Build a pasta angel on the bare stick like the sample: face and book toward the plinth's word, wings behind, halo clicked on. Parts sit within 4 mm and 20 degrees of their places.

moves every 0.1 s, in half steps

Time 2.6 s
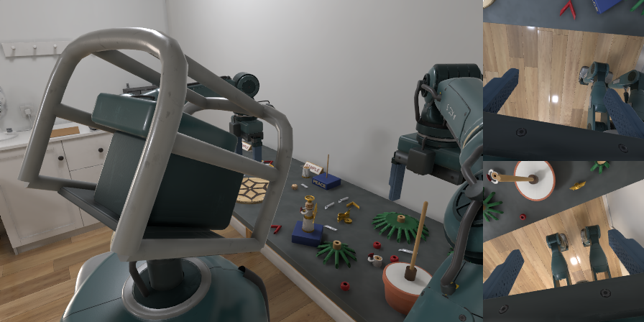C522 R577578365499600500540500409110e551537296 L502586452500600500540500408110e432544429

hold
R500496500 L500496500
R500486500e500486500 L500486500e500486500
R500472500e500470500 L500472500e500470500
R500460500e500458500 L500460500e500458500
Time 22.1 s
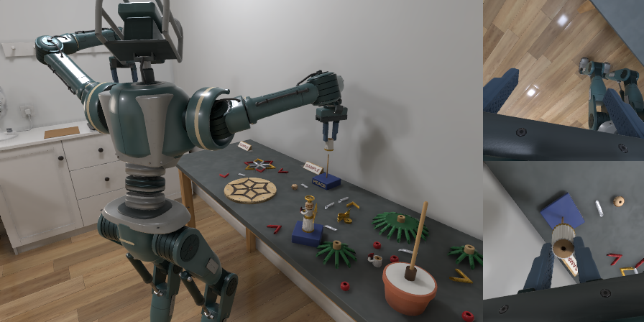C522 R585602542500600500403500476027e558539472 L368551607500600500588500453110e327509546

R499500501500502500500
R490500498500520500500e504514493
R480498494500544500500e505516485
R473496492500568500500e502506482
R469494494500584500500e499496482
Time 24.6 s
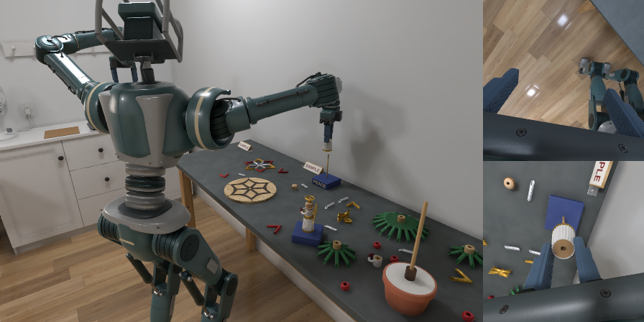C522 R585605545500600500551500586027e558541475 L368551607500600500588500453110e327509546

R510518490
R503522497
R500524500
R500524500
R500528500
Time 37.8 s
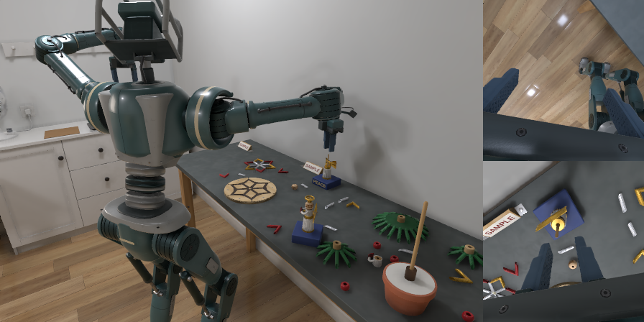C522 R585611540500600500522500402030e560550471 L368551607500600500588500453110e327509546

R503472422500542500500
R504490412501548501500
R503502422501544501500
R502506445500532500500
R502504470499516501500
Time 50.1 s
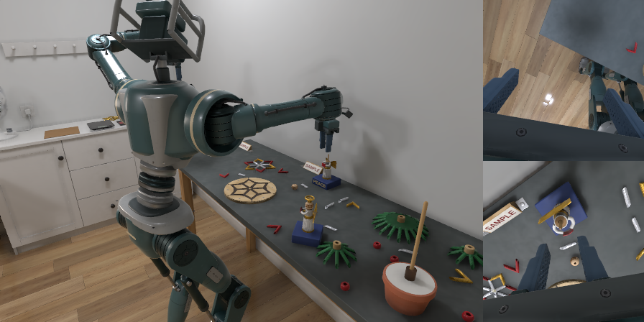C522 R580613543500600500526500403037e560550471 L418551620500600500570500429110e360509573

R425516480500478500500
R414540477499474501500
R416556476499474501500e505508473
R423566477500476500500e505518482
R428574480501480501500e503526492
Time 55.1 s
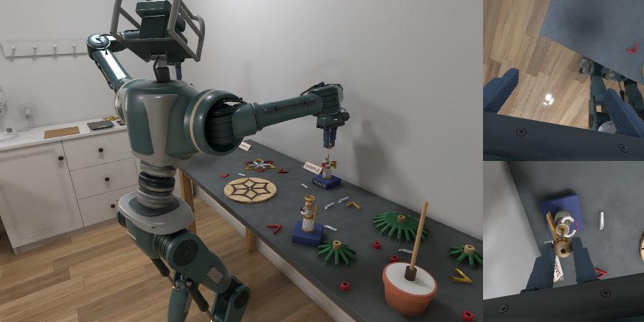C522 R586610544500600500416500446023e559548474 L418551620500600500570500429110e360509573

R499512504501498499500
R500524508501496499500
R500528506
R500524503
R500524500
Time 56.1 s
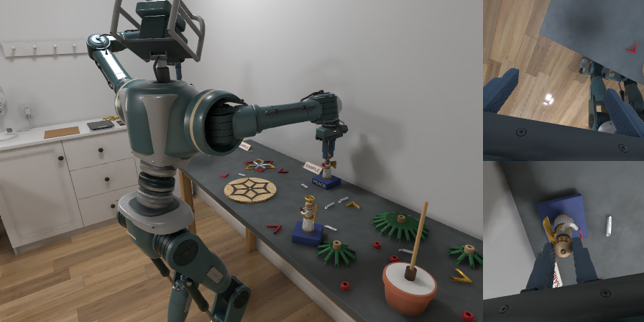C522 R586623545500600500417500444023e559554475 L418551620500600500570500429110e360509573

R500516500
hold
hold
R500500500500500500510
R500500500500500500508
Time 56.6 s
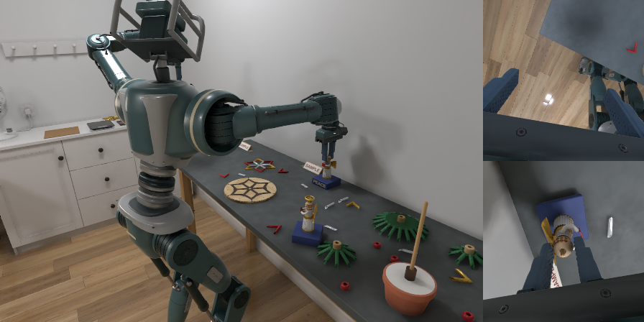C522 R585624545500600500417500444032e559555475 L418551620500600500570500429110e360509573

R500500500
hold
R500492500
R500476500
R500458497500500500511
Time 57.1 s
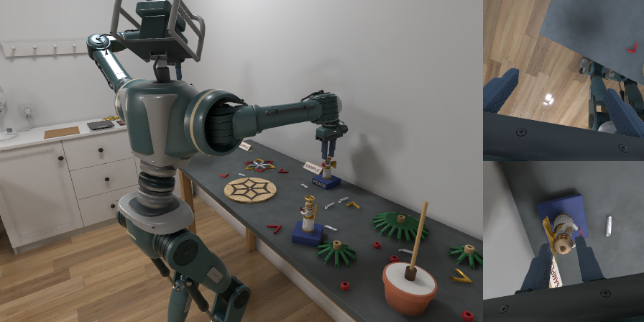C522 R585621545500600500417501444031e559554475 L418551620500600500570500429110e360509573

R502446493
R503452472500502500500
R510468438500504500500
R514484408499506501500
R515496394500506503500
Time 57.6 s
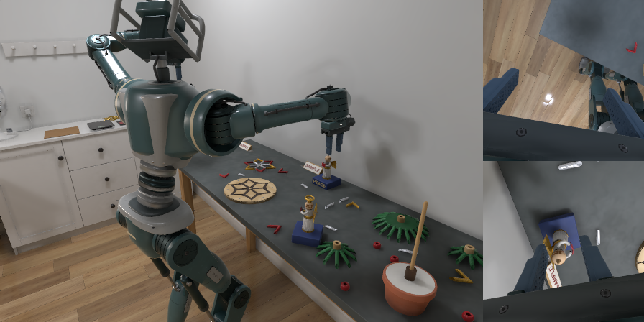C522 R588612530500600500415500447042e562549462 L418551620500600500570500429110e360509573

R515502391501506501500e505494395
R515508389500506500500
R516510387500506500500
R516514390499506501500
R516516390499506501500
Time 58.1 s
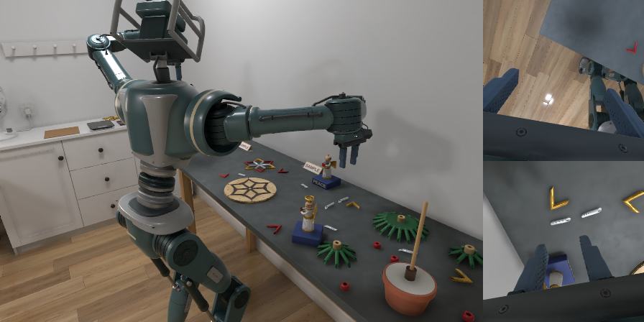C522 R592615501500600501412500452042e561550435 L418551620500600500570500429110e360509573

R516516390500506500500
R515518389500506500500
R515520389499506501500
R516522390499506501500
R516522390499506499500
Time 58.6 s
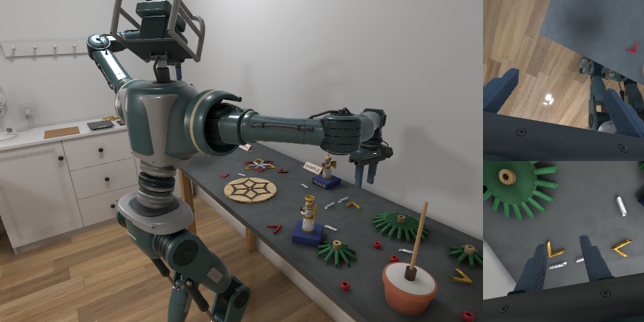C522 R597619472500600501410500457042e554554413 L418551620500600500570500429110e360509573

R515524391499506499500
R515526391499506501500
R516528393499506501500
R518528391500506500500
R515530391500506500500
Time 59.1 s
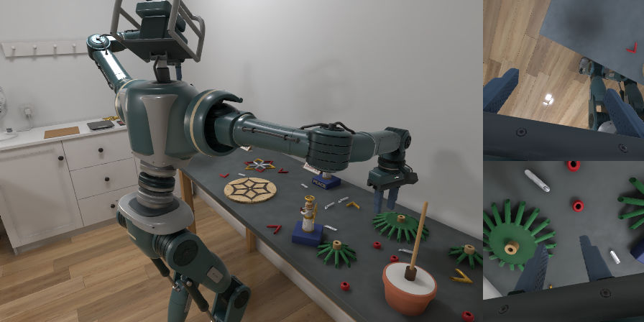C522 R602626444500600501408500462042e544558399 L418551620500600500570500429110e360509573

R515534394500506500500
R516538396500506500500
R515542397500506500500e478508483
R512548403500506500500e486508491
R513556410499506499500e499506499
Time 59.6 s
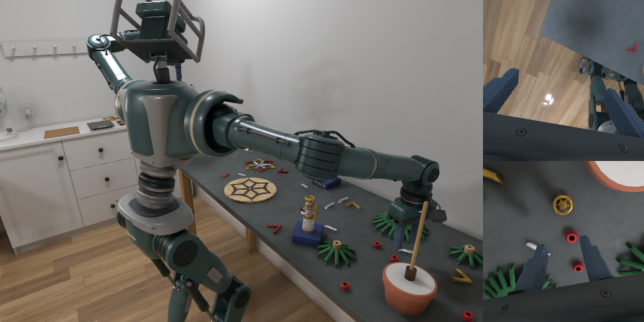C522 R606637417500600501406500467042e538560393 L418551620500600500570500429110e360509573

R511556434
R505550462
R502530487
R501514496
hold
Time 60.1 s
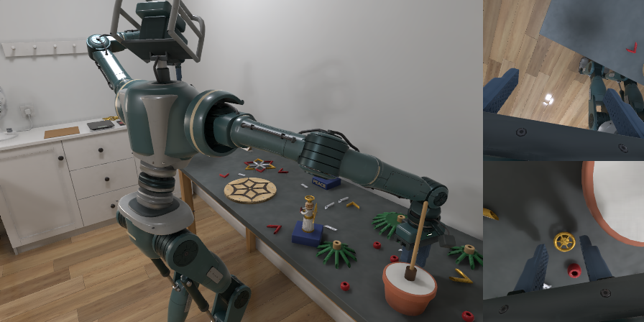C522 R607646409500600500405500468042e540560395 L418551620500600500570500429110e360509573

hold
hold
hold
R499500501
R500500503
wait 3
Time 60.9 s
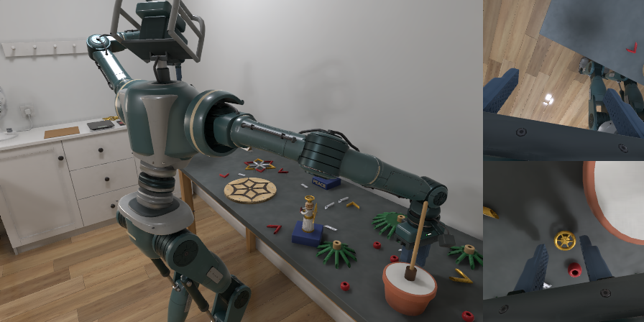C522 R607646410500600500405500468042e540560395 L418551620500600500570500429110e360509573

R497506497500500500494
R497514494
R497520494
R499520499499500501500
R500514500
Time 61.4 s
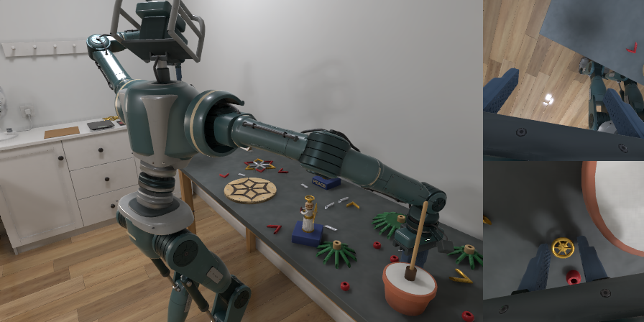C522 R607650409500600500405500468036e541560396 L418551620500600500570500429110e360509573

hold
hold
R500500500500500500493
hold
hold
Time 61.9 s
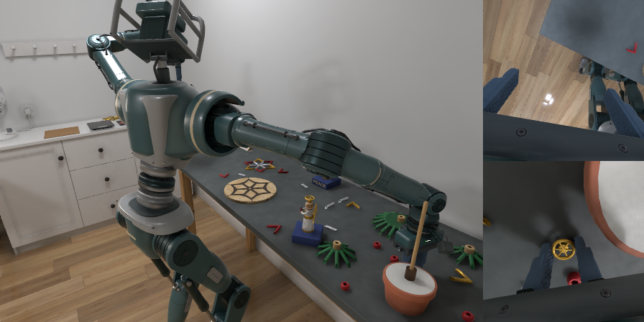C522 R607651409500600500405500468029e542560397 L418551620500600500570500429110e360509573

R500500500500500500493
hold
hold
hold
hold
R499482501500500500493
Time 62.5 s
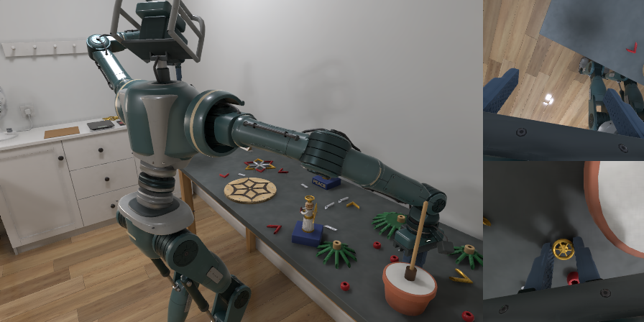C522 R607650409500600499405499468026e542560397 L418551620500600500570500429110e360509573

R498462507500500500504
R497440528
R493428554
R490426579
R488438592
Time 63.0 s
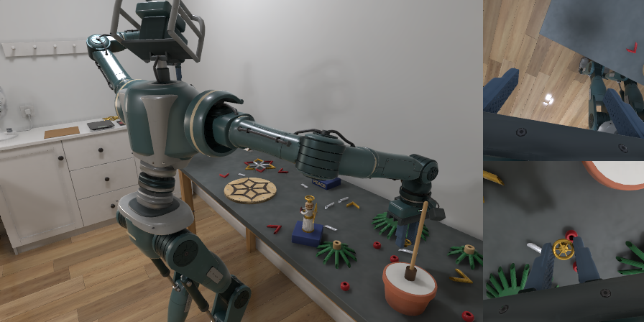C522 R605634422500600500405500468026e538560393 L418551620500600500570500429110e360509573

R487448602
R487454604
R485456609
R485460609
R485464609
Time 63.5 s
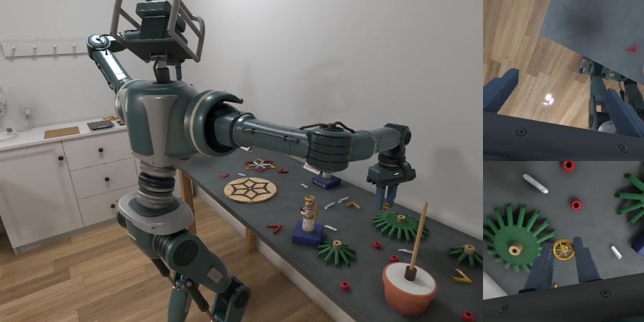C522 R601622449500600499405499468026e544558399 L418551620500600500570500429110e360509573

R487466610
R485468611503498500500e540480553 Le500498500
R485470611
R487470610
R484474610
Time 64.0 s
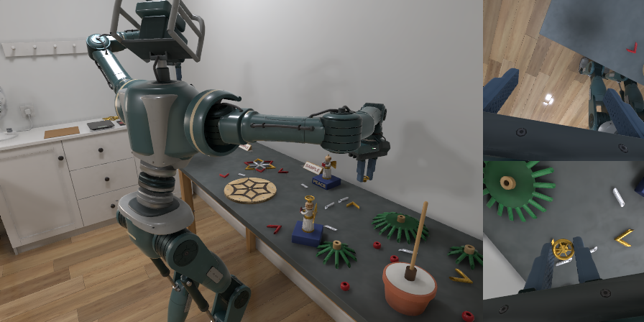C522 R596614478500600500406500467026e554554414 L418551620500600500570500429110e360508573

R487476610500500500500
R487476613
R485478614e527478588
R484480613500498500500
R485482614
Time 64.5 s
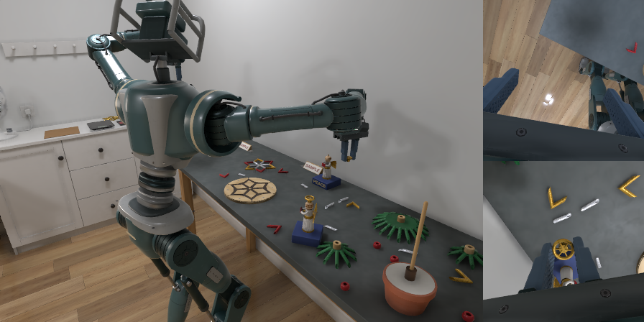C522 R592608508499600500406499466026e562549437 L418551620500600500570500429110e360509573

R485484611
R485488611
R485492614
R485500609
R487510596
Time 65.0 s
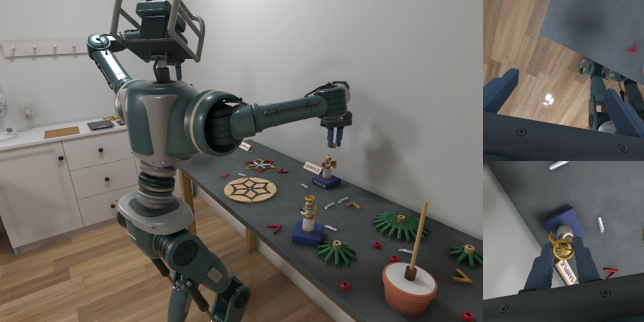C522 R587607537499600499406499466026e561548465 L418551620500600500570500429110e360509573

R493520562
R497524531
R501516510
hold
hold
hold
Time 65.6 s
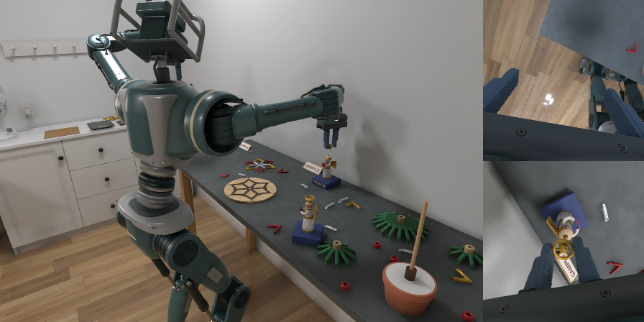C522 R587611543499600500406499466026e559550474 L418551620500600500570500429110e360509573

hold
hold
R500500497
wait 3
R494512506
R491524511
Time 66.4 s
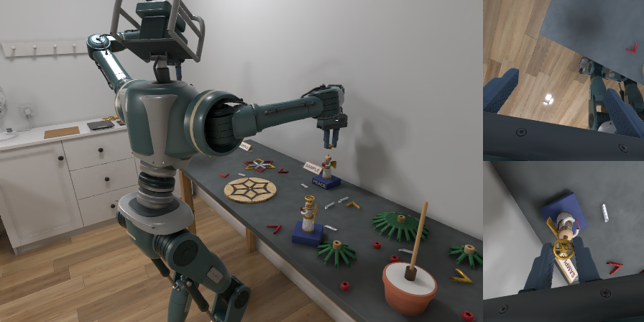C522 R586611543499600500406499466026e560550473 L418551620500600500570500429110e360509573

R494530508
R497526503
R499524499
R500522500
R500520500
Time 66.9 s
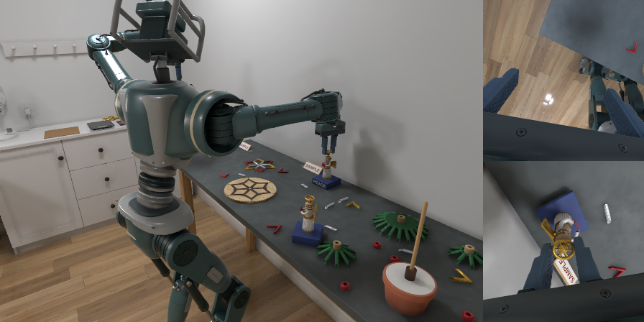C522 R586618544500600500406500466027e559553474 L418551620500600500570500429110e360509573

R499520501500498500504
R499522501
R499528501
hold
R497526500499500501504
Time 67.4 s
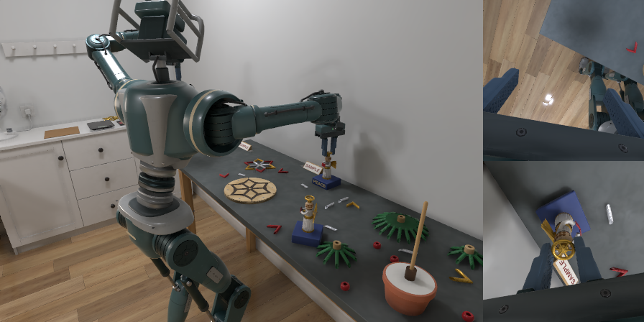C522 R586619544500600501406501466028e559554475 L417551619500600500570500429110e360509573

hold
hold
R499514499
R499508499
R497500500
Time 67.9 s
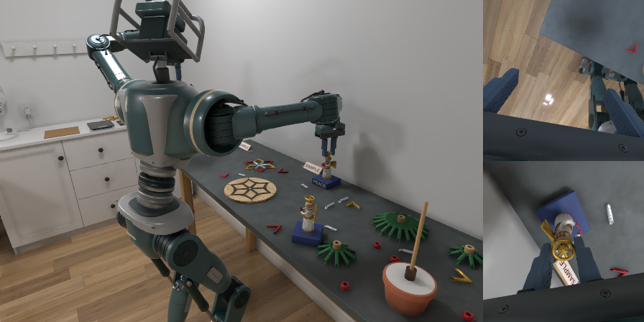C522 R586620544500600500406500466028e559554474 L418551620500600500570500429110e360509573

R497494500
R497492500
hold
hold
hold
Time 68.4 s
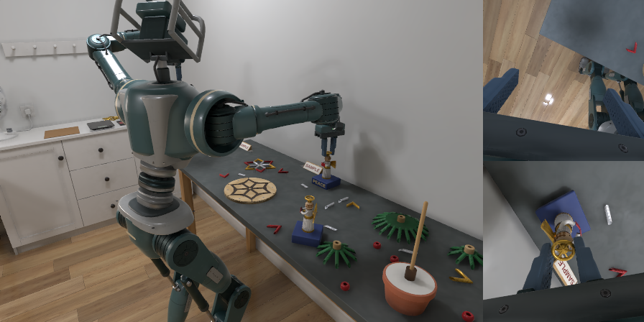C522 R585619544500600500406500466028e559554474 L418551620500600500570500429110e360509573

hold
hold
R500498500
R500502500500500500510
hold
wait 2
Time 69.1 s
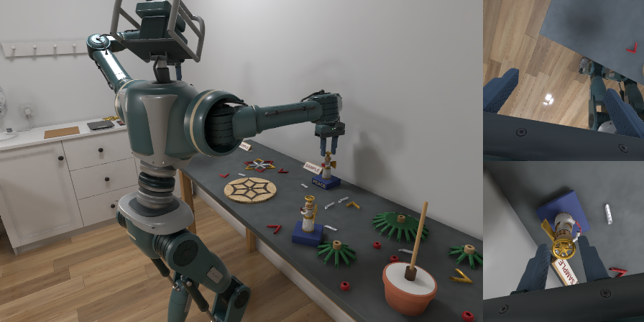C522 R585619544500600500406500466038e559554475 L418551620500600500570500429110e360509573

R500500500
R500486500
R499466499e499474496
R490438490e502462482
R478420480
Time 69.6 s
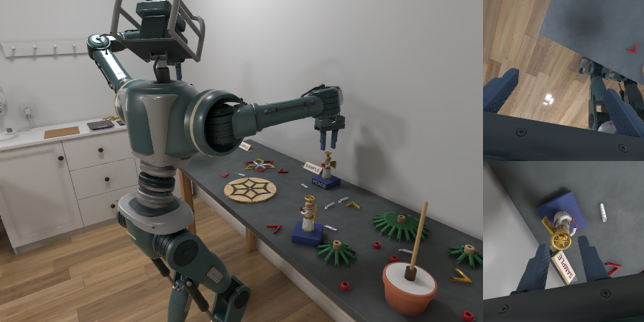C522 R584610543500600500406500466038e560550473 L418551620500600500570500429110e360508573

R460420461
R442436445500500500500
R430454437
R430470437
R444482451
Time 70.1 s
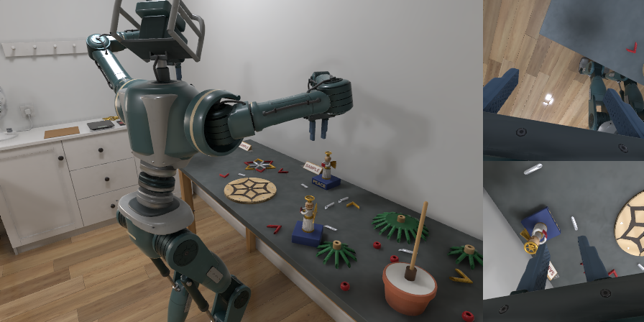C522 R569596529501600500406501466038e562542455 L418551620500600500570500429110e360508573

R462490467
R481498483
hold
hold
hold
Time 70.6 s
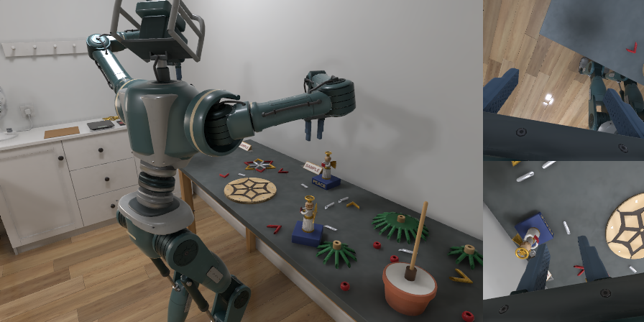C522 R565596525500600500406500466038e562542450 L418551620500600500570500429110e360508573

hold
hold
hold
hold
hold
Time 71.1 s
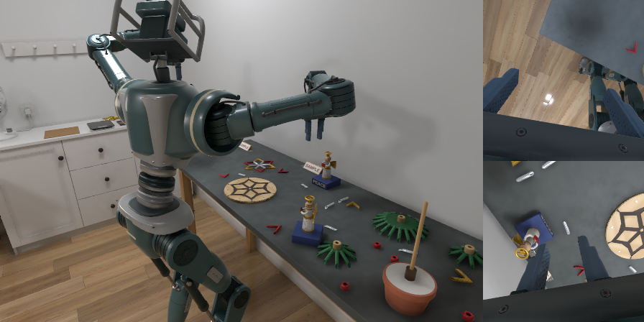C522 R565596525500600500406500466038e562542450 L418551620500600500570500429110e360508573

hold
hold
hold
hold
hold
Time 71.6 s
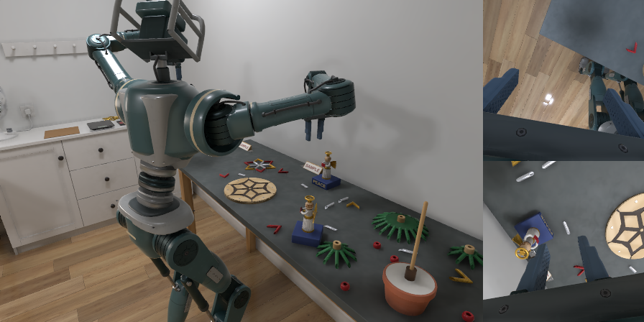C522 R565596525500600500406500466038e562542450 L418551620500600500570500429110e360508573

done
